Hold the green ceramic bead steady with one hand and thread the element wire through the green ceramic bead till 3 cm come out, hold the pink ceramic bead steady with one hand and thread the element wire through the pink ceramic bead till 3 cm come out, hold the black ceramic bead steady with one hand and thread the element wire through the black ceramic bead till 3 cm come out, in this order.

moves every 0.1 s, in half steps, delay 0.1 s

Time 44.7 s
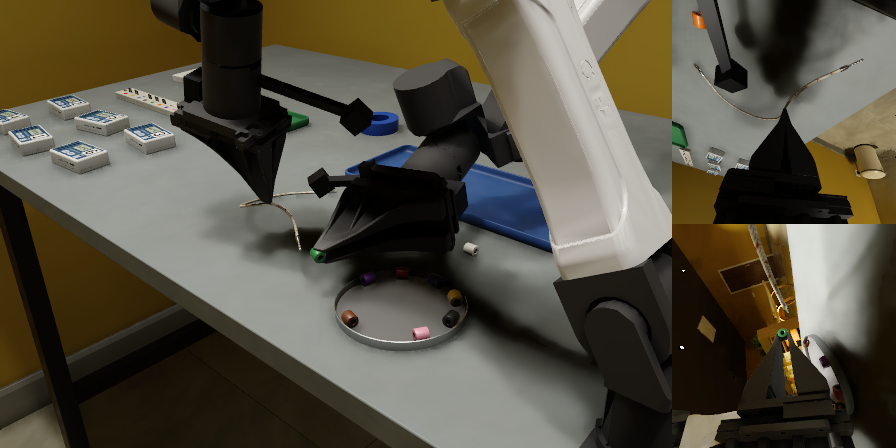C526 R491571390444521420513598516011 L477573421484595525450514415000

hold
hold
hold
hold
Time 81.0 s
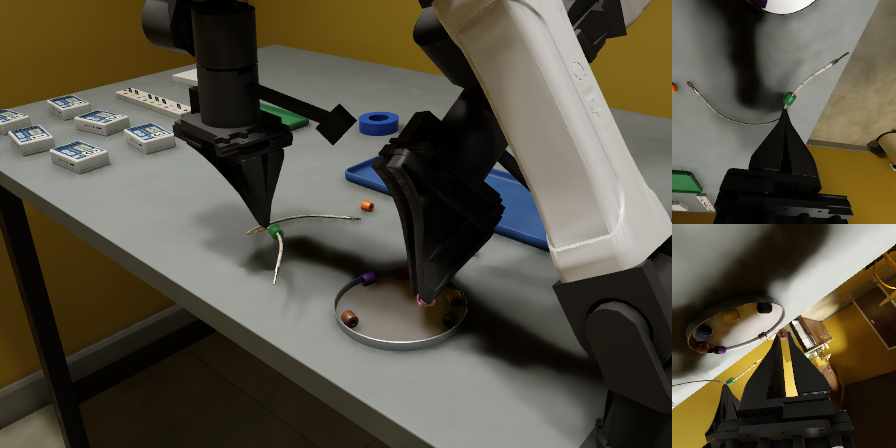C526 R511571373436563456533470410011 L477573406492599508427499432000

R494472540532448543500 L502500500
R492476540532450545500 L504500504496494498500
R490476538532450547500 L506498506492490498500
R487474537532452549500 L506496512490488500500
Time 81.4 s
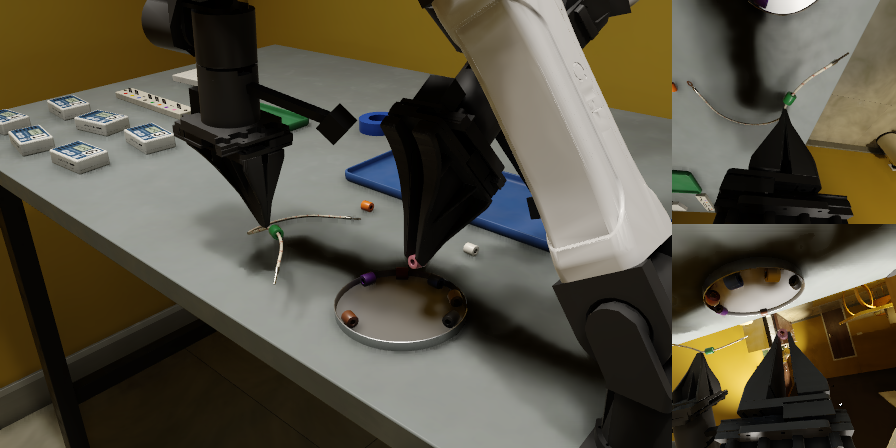C526 R510567379436556447562498422011 L477573406492599507427499431000

R485474533532452551500 L507496516490486500500
R479486529532454551500 L507498516492486500500
R473498525532454551500 L507498516492484500500
R469504519532456553500 L507496514492484500500
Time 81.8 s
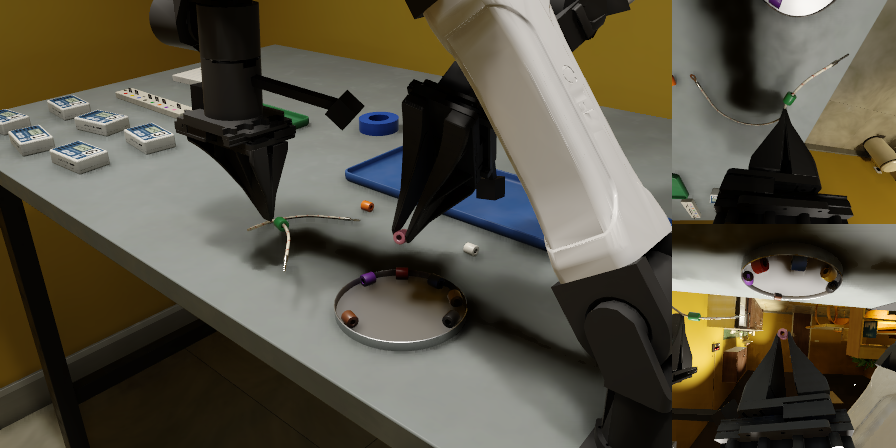C526 R507564385437548439578531445011 L479573409492600501433495426000

R465504513532458557500 L505496514490484500500
R462512512532460557500 L505496514490486500500
R462522512532462557500 L505496516490486500500
R466526511532464557500 L505496514492486500500
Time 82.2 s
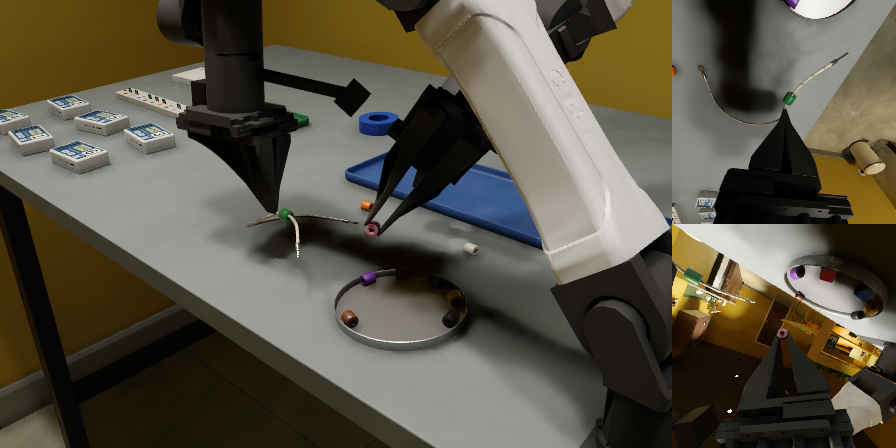C526 R502564387439540432572565474011 L479572411492600496440491420000

R470524509532464557500 L504498512494488500500
R474518507530466559500 L504498508494492500500
R476514503528468557500 L504500504496494498500
R478512491524474549500 L502500502
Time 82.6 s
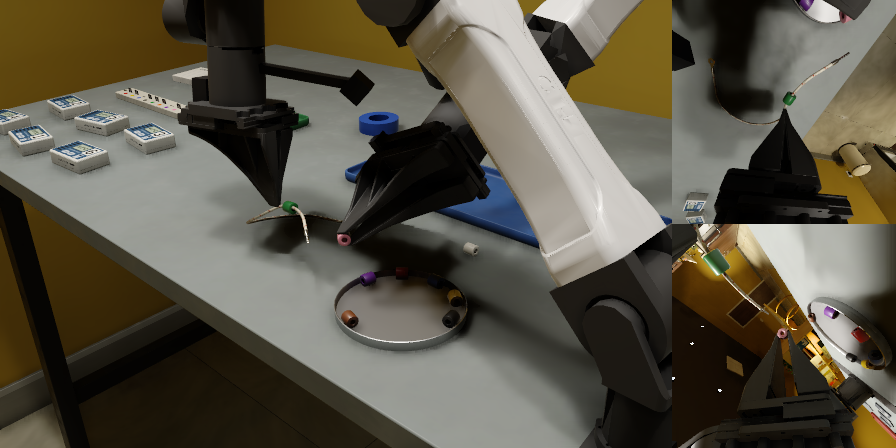C526 R496567389441533426547588502011 L480571413492599491446488417000

R479512479517480535500
R475514481511490520500
R475516483504498508500
R481514483
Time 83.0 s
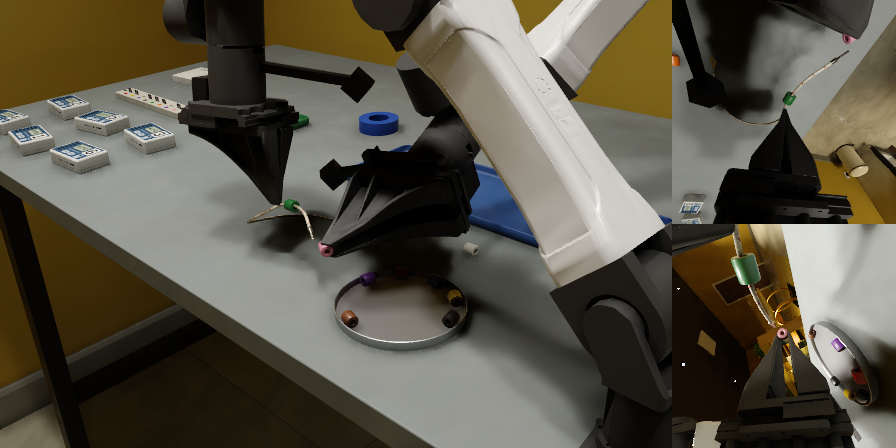C526 R492569386444528422524595517011 L480571413492599490447488416000

R489510484
hold
hold
hold
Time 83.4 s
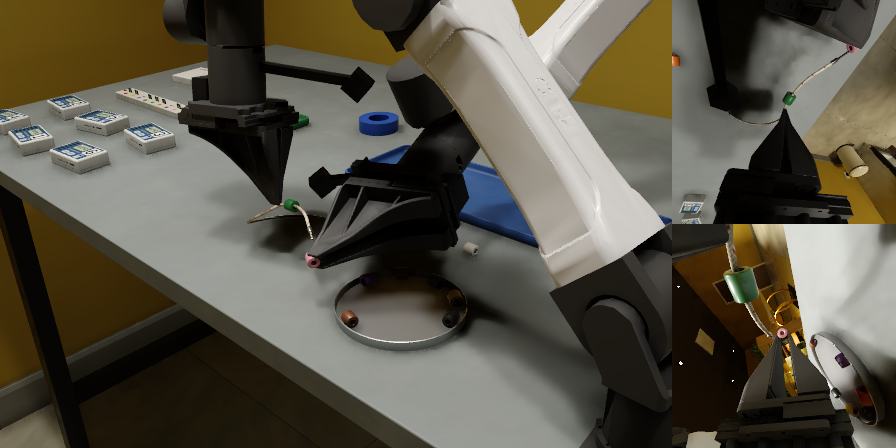C526 R490570384443528422523596517011 L480571413492599491447488416000

hold
hold
hold
R500496502498494502500
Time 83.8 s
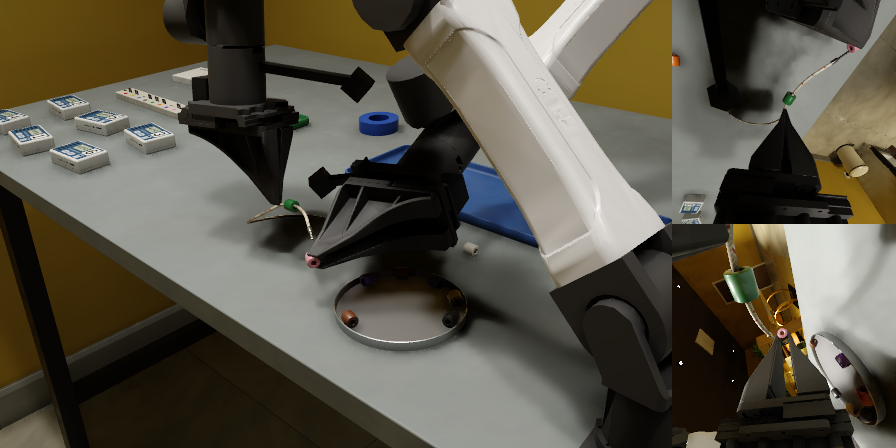C526 R490570384443528422523596517011 L480571413492599491447488416000

R500486506494490504500
R502484506492486504500
R500484510492488504500
R498488512494492502500
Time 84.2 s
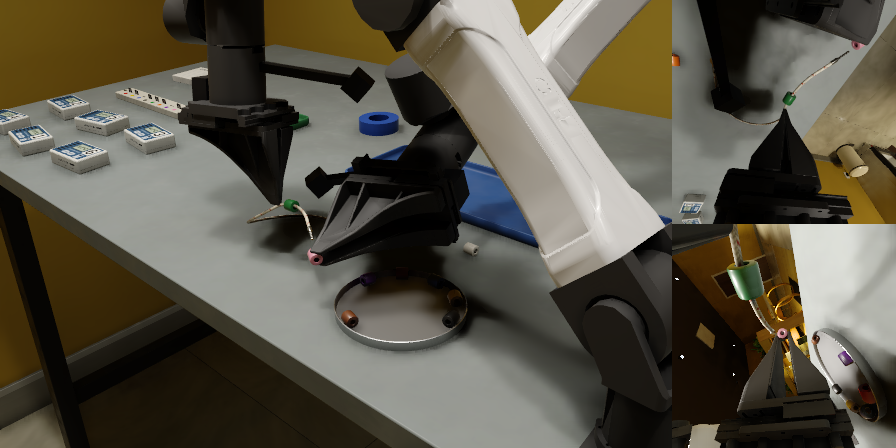C526 R490568385447525419521596516011 L480571413492599491447488416000

R496490510496494502500
hold
hold
hold
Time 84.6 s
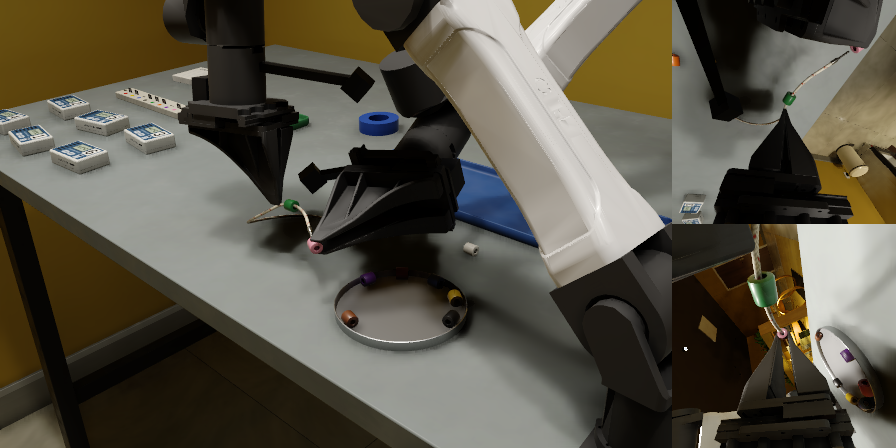C526 R490567386450522416520597514011 L480571413492599491447488416000

hold
hold
hold
hold
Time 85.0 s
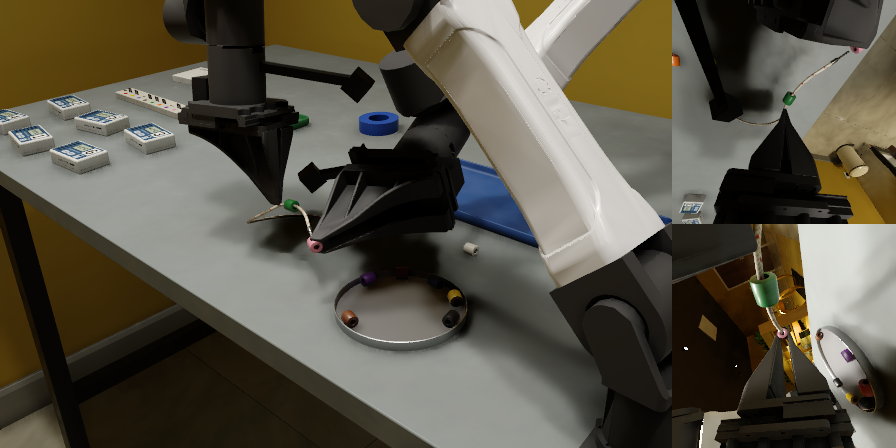C526 R490567386450522416520597514011 L480571413492599491447488416000

hold
hold
hold
R498500498498500498500
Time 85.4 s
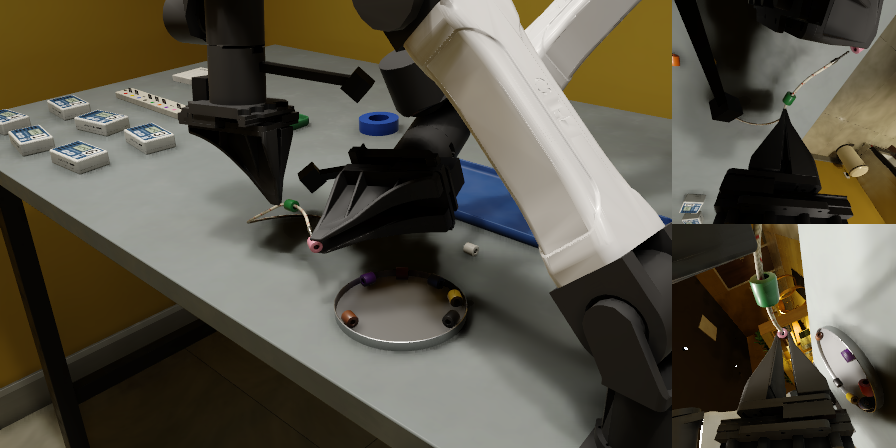C526 R490567386450522416520597514011 L480571413492599491447488416000

R500500496496500494500
R498500500
hold
R496502510
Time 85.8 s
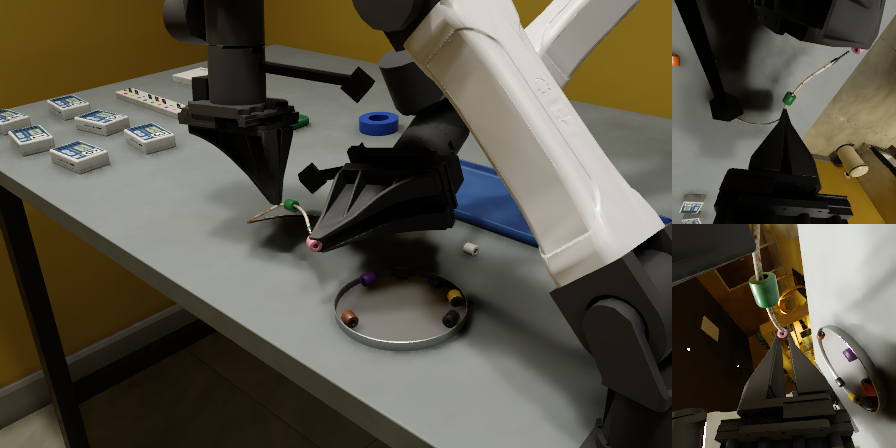C526 R491566385451522416522597513011 L480571413492599491447488416000

R495500516498500500500
R495500514
R495500514
R497500514
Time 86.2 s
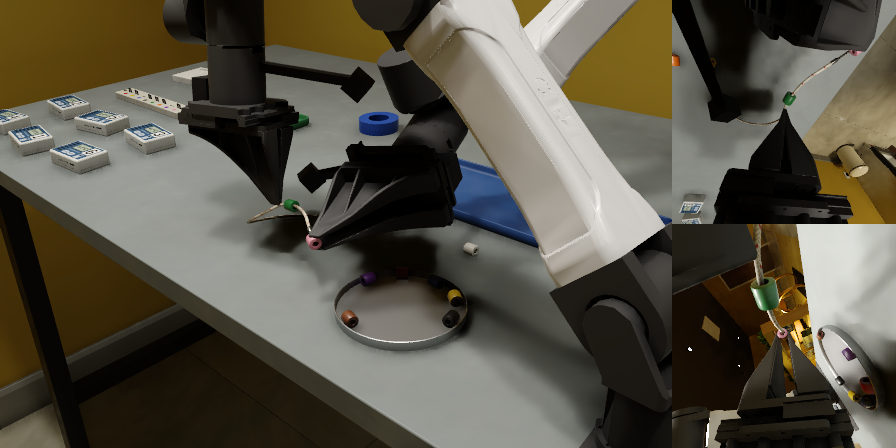C526 R490566387451521416522597512011 L480571413492599491447488416000

R497500514
hold
R496502508
hold
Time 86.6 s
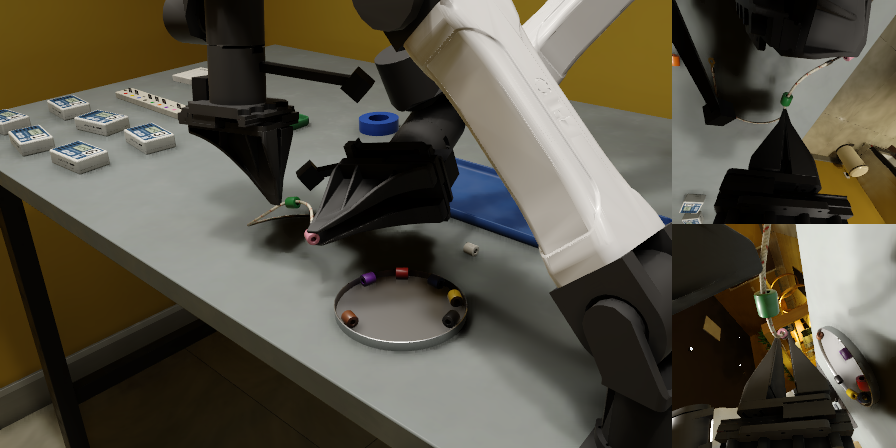C526 R490566389451521416522597512011 L480571413492599491447488416000

hold
hold
hold
hold
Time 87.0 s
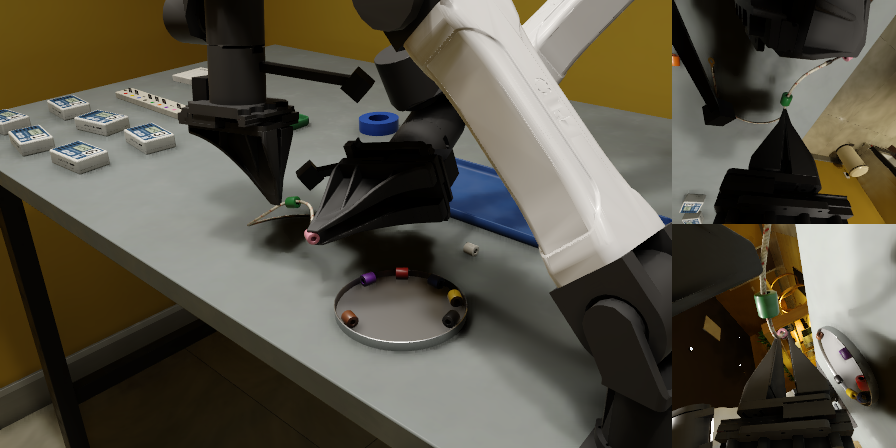C526 R490566389451521416522597512011 L480571413492599491447488416000

hold
R500500494
R501500484498500498500
R501502486498502496500
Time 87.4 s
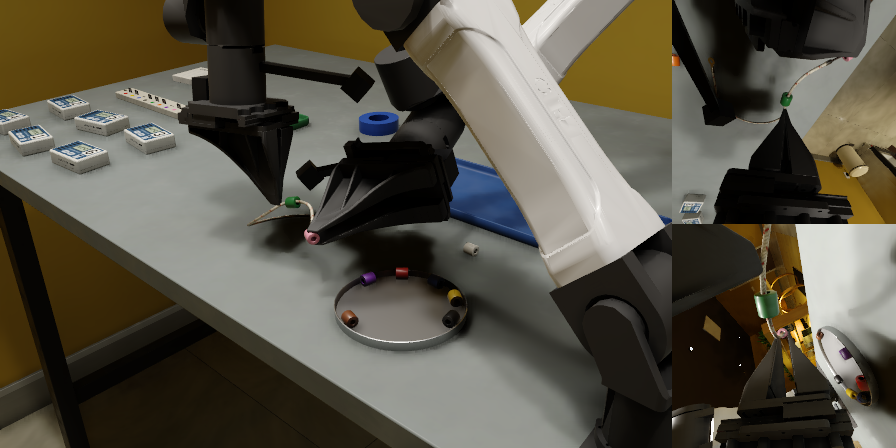C526 R490566388451521415522597512011 L480571413492599491447488416000

R501500484498502494500
R503502484
R501502486498500496500
R498500498498502498500
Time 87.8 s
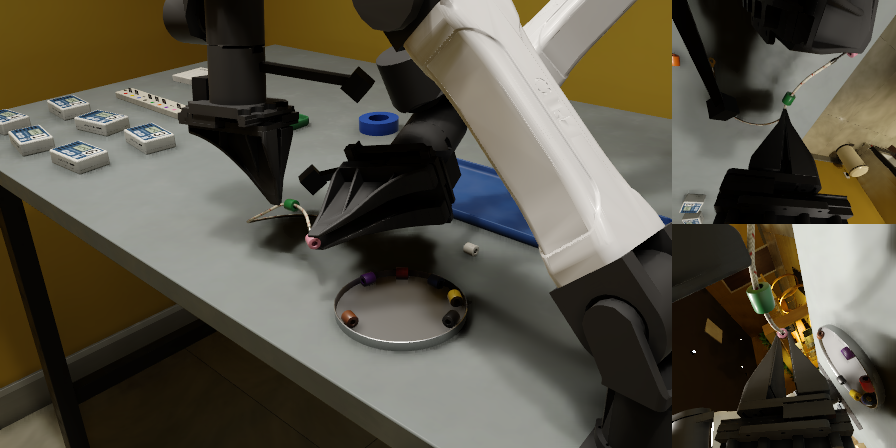C526 R490566386451522416525596510011 L480571413492599491447488416000

R494498510
R496498506
hold
hold
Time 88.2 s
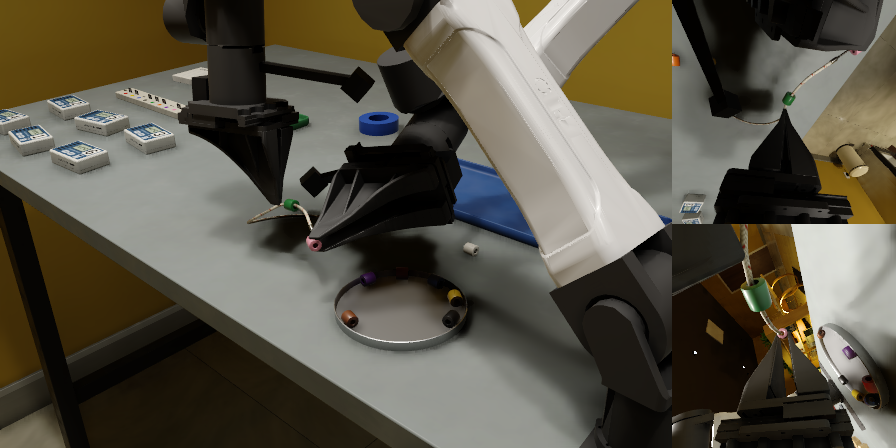C526 R490566387450521416526596509011 L480571413492599491447488416000

hold
hold
hold
hold
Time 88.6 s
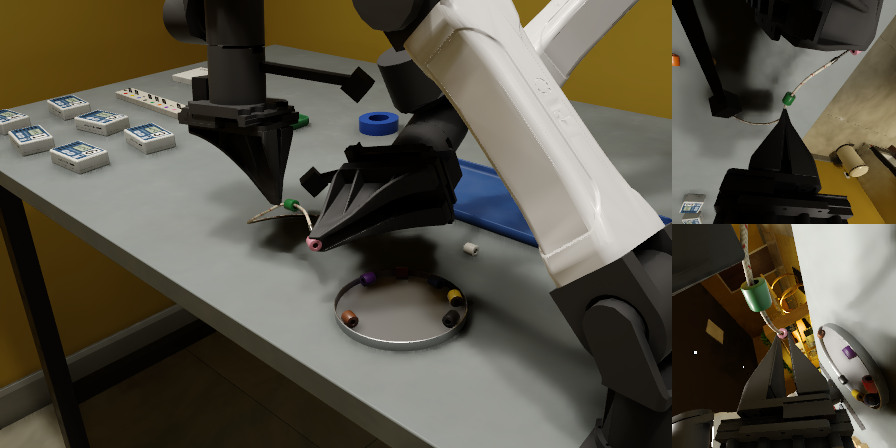C526 R490566387451521416526596509011 L480571413492599491447488416000

hold
hold
hold
hold
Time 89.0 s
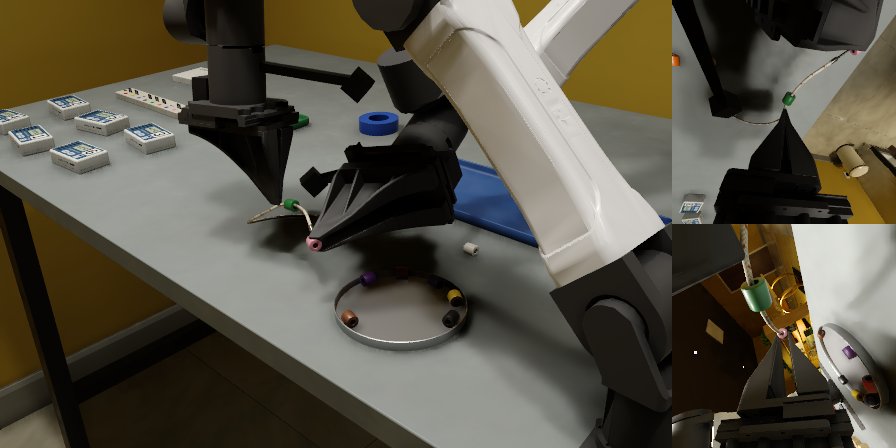C526 R490566387451521416526596509011 L480571413492599491447488416000

hold
hold
hold
hold
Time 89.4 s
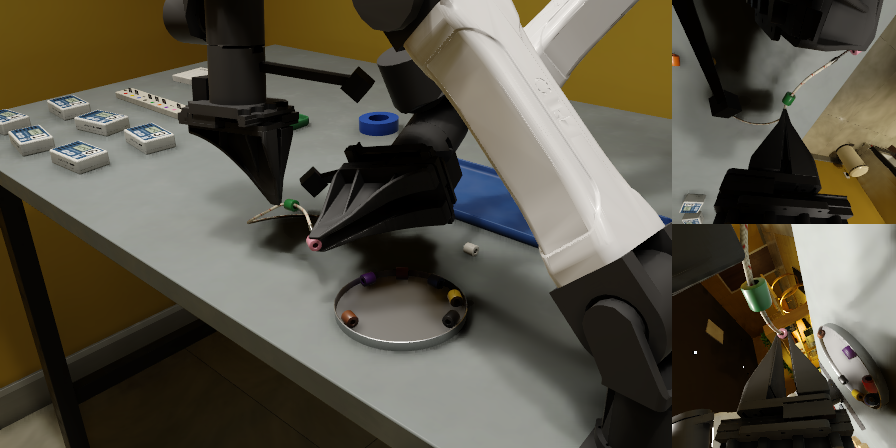C526 R490566387451521416526596509011 L480571413492599491447488416000

hold
hold
hold
R500500504496498496500
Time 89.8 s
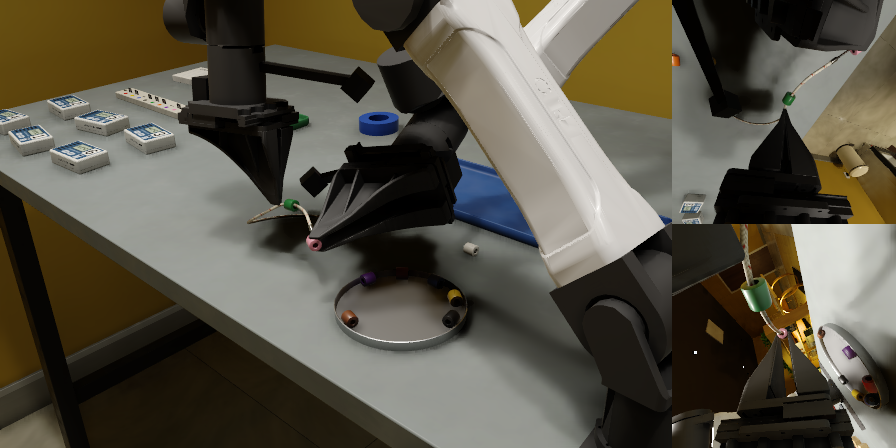C526 R490566387451521416526596509011 L480571413492599491447488416000

R504502504494496494500
hold
hold
R500502504
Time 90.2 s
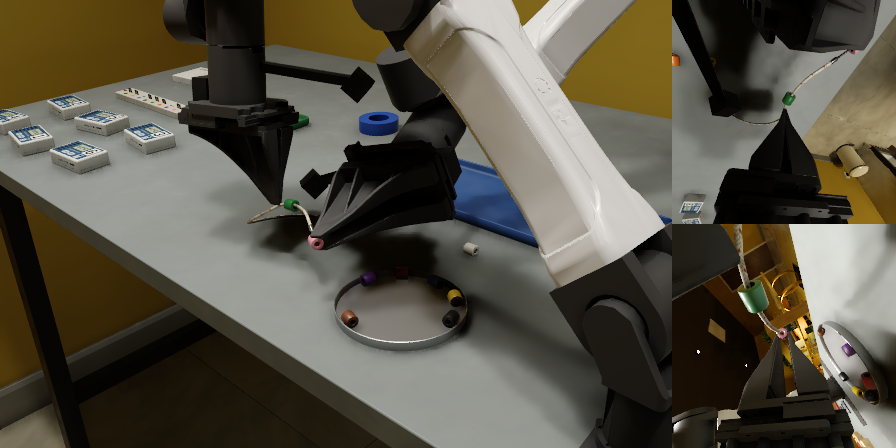C526 R490566387452521415528596508011 L480571413492599491447488416000

R498502508
R498504510498500498500
R498504510
R498502512
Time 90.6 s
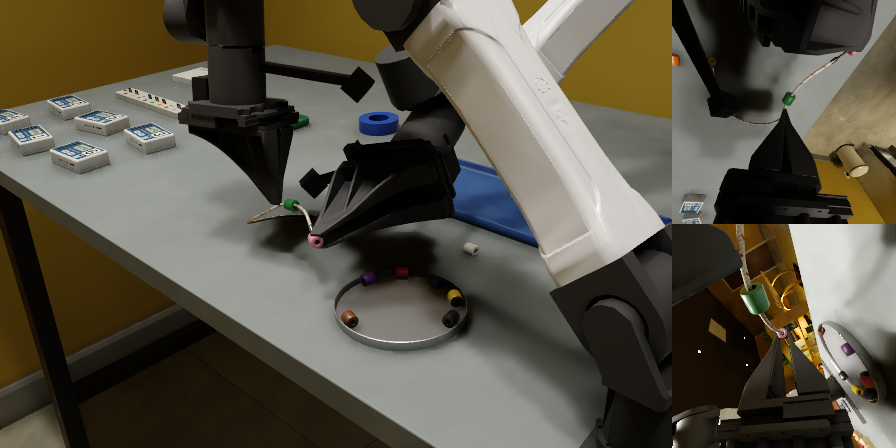C526 R490566388452520414528596507011 L480571413492599491447488416000

R497502514
hold
hold
hold
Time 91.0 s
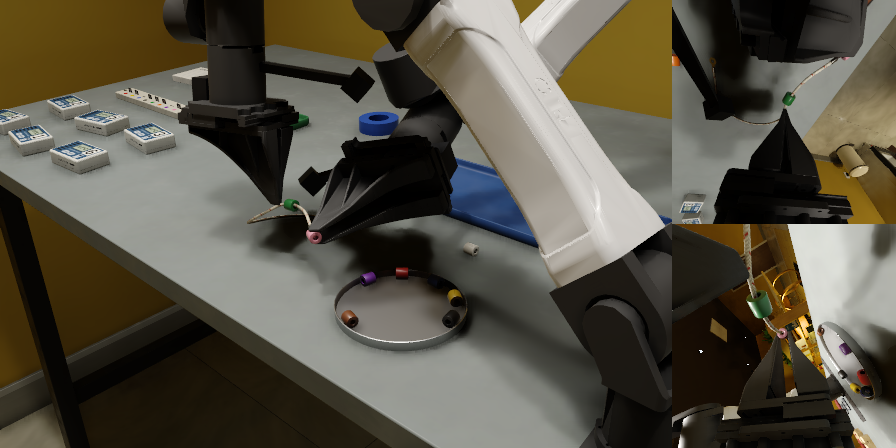C526 R490566390452520414528596507011 L480571413492599491447488416000

hold
R500504500 L500500496500500500500
R502502500 L500498490
L502498488500498502500
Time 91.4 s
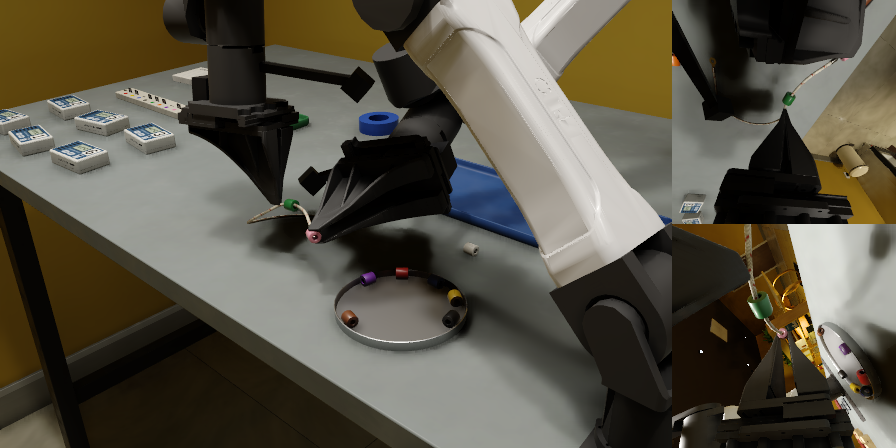C526 R490566389453520414528596507011 L480571413492599491447488416000

L499496486502494502500
R500504500 L497496484502494502500
L497496484502494502500
L499498484
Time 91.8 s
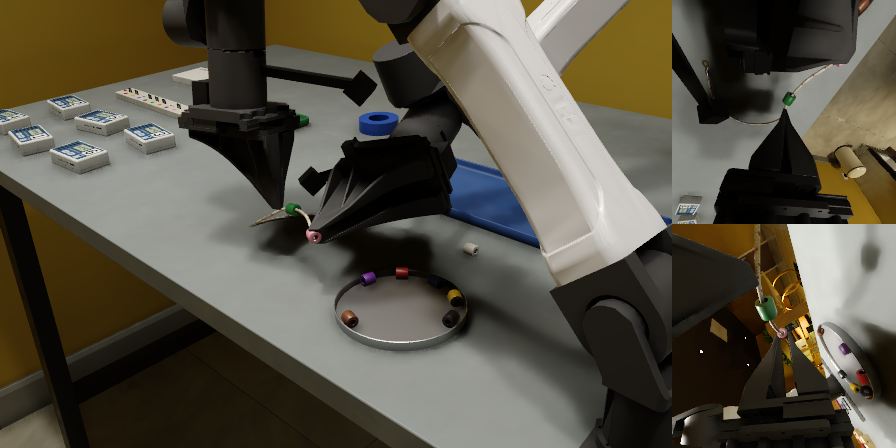C526 R490566389453520414528596507011 L480571411492599491449488415000

L501500482
L503500478500500500500
L507502476500506500500
L511502478500514500500
